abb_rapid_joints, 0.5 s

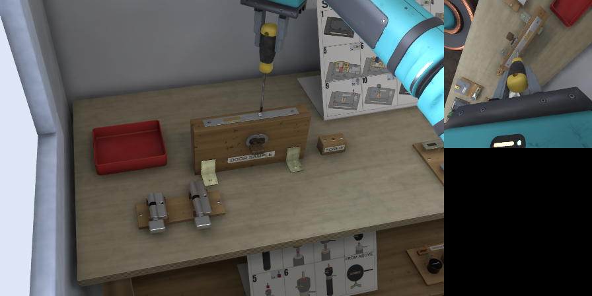R joints 26 9 67 0 104 61, 653 -294 309, 0 0 -100, 100 5 0, 31. Base. Camera 307 473 800, 37 -64 -68, -86 -52 2
MoveAbsJ [26.5,8.9,67.3,0.2,103.7,60.8], vmax, fine, tool0;
g_MoveTo 31.5;
Set_base [0.0,0.0,0.0];

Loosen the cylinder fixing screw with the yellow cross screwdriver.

MoveAbsJ [26.2,8.6,68.7,0.2,102.5,61.0], vmax, fine, tool0;
g_MoveTo 21.7;
Set_base [0.2,-0.1,0.0];
